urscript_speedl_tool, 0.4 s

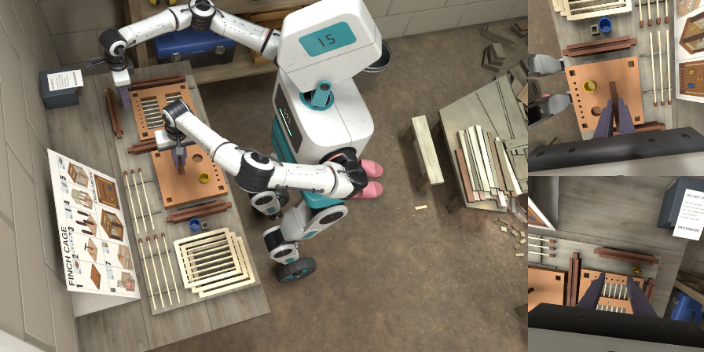R -308 1320 986, 0 100 1, -33 -1 94, 50. L -107 1340 761, 1 100 -2, -95 0 -31, 11. Base. Camera 2328, 11 87 47, 99 -12 0

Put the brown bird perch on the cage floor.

speedl(in_tool([0.000, 0.000, 0.000, 0.00, 0.00, 0.00]), a=5) # right
rq_move(155) # right
speedl(in_tool([-0.003, -0.001, 0.050, 0.00, 0.00, 0.00]), a=5) # left
rq_move(255) # left
set_base([0.000, 0.000, 0.000])
